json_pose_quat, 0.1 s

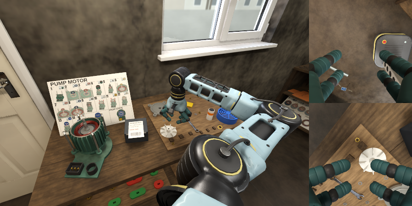R 234 -542 149, 0 1 -100, 100 7 0, 24, tips 19 -20 109, 19 20 109, -19 21 109, -19 -21 109. L 303 400 242, 0 0 -100, 0 -100 0, 56, tips 19 36 131, 19 -36 131, -19 -37 131, -19 36 131. Base. Head -62 34. Camera 93 -78 580, 39 -73 -57, -88 -47 0
{"right": {"position": [0.234, -0.542, 0.149], "rotation": [0.002, -0.682, -0.732, -0.003], "gripper": 0.024, "thumb": [0.019, -0.020, 0.109], "index": [0.019, 0.020, 0.109], "middle": [-0.019, 0.021, 0.109], "ring": [-0.019, -0.021, 0.109]}, "left": {"position": [0.303, 0.400, 0.242], "rotation": [0.001, 1.000, 0.001, 0.002], "gripper": 0.056, "thumb": [0.019, 0.036, 0.131], "index": [0.019, -0.036, 0.131], "middle": [-0.019, -0.037, 0.131], "ring": [-0.019, 0.036, 0.131]}, "base": [0.000, 0.000, 0.000], "head": [-1.076, 0.602]}

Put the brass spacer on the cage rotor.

{"right": {"position": [0.196, -0.579, 0.132], "rotation": [0.003, -0.857, -0.515, 0.000], "index": [0.019, 0.021, 0.109], "middle": [-0.019, 0.020, 0.109]}, "left": {"index": [0.019, -0.037, 0.131]}}
